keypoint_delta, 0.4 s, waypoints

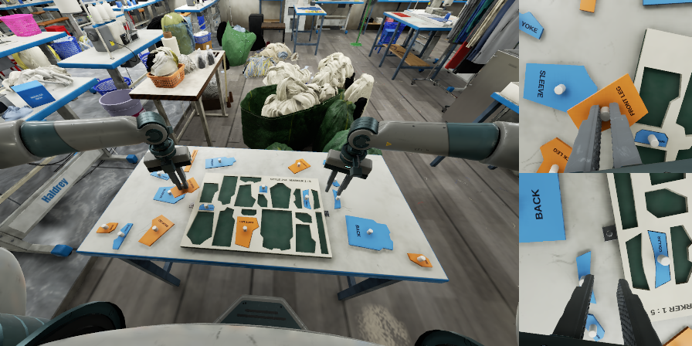R 279 554 399, 0 100 0, -92 0 40, 32. L -292 549 416, 0 100 0, 96 0 27, 12. Base. Head 4 49. Camera 626, 0 75 66, 100 0 0

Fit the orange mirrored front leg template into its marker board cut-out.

R530503501494501489508501512 L568509509483500507520501494 B500500500 E500500
